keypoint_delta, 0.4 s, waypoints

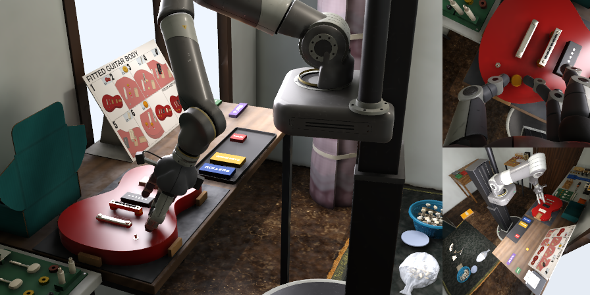R -187 777 1193, -47 88 2, 3 -1 100, 28, tips 0 -27 176, 30 96 176, 0 24 178, -30 96 176. Base. Camera 855, -1 45 89, 100 3 0

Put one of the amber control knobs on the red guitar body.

R501485505499499492499500501t500500500i500504498m500501500r500504498 B500500499
